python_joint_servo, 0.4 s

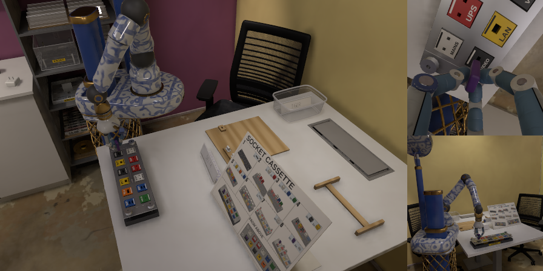R joints 64 36 -45 131 51 37 5, -4 -324 105, 7 3 -100, -89 -44 -8, 10, tips 0 -14 147, 10 6 144, -11 7 145. Torso joints 526. Base. Camera 489 -1253 962, -10 76 -64, 99 11 -2
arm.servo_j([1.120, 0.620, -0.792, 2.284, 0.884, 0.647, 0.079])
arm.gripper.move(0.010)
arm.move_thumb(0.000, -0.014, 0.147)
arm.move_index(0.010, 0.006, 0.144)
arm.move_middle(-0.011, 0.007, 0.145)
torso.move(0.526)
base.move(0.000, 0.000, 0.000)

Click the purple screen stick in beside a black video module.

arm.servo_j([1.141, 0.638, -0.767, 2.286, 0.918, 0.624, 0.049])
arm.gripper.move(0.000)
arm.move_thumb(-0.001, 0.000, 0.140)
arm.move_index(0.012, 0.001, 0.144)
arm.move_middle(-0.006, -0.004, 0.140)
